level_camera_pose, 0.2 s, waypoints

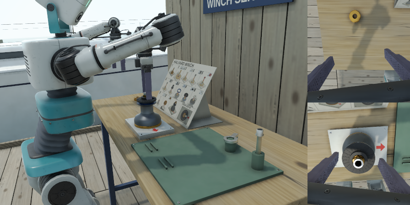R -44 275 1083, 0 100 1, 17 1 -99, 101. L -225 210 1511, 0 100 0, 51 0 -86, 128. Base. Camera 429, -1 28 96, 100 5 0
R489569521500600501517501401101 L444553628500600500551500414128 B500500500

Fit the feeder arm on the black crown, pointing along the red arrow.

R496563519501600500517500401101
